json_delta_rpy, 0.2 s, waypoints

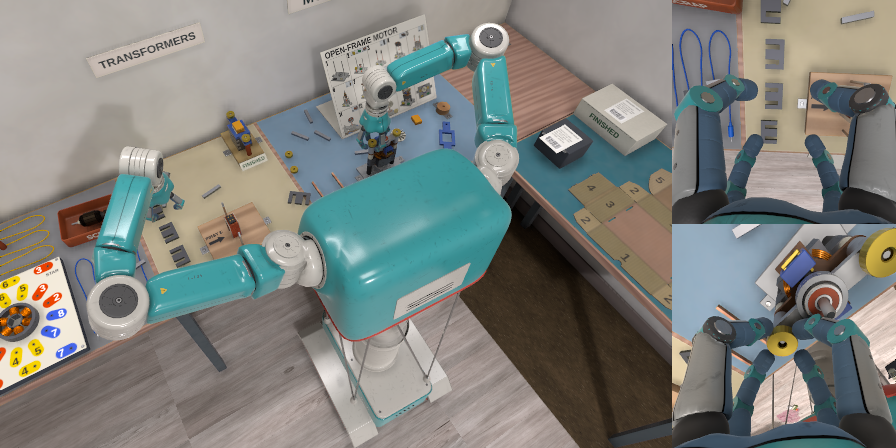R 363 -137 150, -1 0 -100, -100 -4 1, 30, tips 0 -21 122, 18 0 122, 0 22 123, -21 0 122. L 373 461 230, 32 3 -95, 73 -64 22, 60, tips 0 37 123, 37 0 123, 0 -37 123, -37 0 123. Base. Camera -385 391 1128, 47 -26 -84, -47 -88 1

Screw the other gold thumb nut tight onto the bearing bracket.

{"right": {"position": {"x": 1.3, "y": -0.7, "z": 0.8}, "rotation": {"roll": 0.2, "pitch": -0.4, "yaw": 29.5}, "thumb": {"thumb_x": 0.0, "thumb_y": -0.6, "thumb_z": 0.9}, "index": {"index_x": 3.5, "index_y": 0.0, "index_z": 1.4}, "middle": {"middle_x": 0.0, "middle_y": 0.3, "middle_z": -0.6}, "ring": {"ring_x": 0.4, "ring_y": 0.0, "ring_z": -0.2}}, "left": {"position": {"x": 0.0, "y": 0.0, "z": 0.1}, "thumb": {"thumb_x": 0.0, "thumb_y": 0.6, "thumb_z": 0.8}, "index": {"index_x": 0.2, "index_y": 0.0, "index_z": -0.4}, "middle": {"middle_x": 0.0, "middle_y": -0.5, "middle_z": -0.4}, "ring": {"ring_x": 0.0, "ring_y": 0.0, "ring_z": -0.1}}}
